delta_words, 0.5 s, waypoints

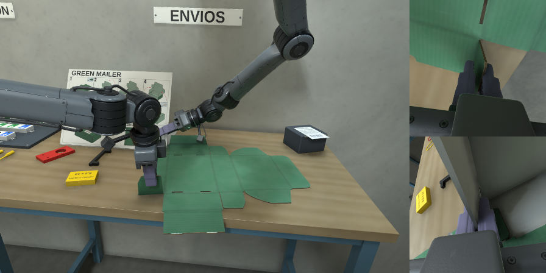R -156 366 907, -91 41 -11, 11 47 88, 7. L -131 374 598, 3 98 17, 11 17 -98, 12. Base. Camera 435, 1 38 92, 100 -3 0

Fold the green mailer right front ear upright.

R up 1 tipaway 0 close 7 L left 5 up 10 away 32 cw 1 tipleft 2 open 28 B500500500
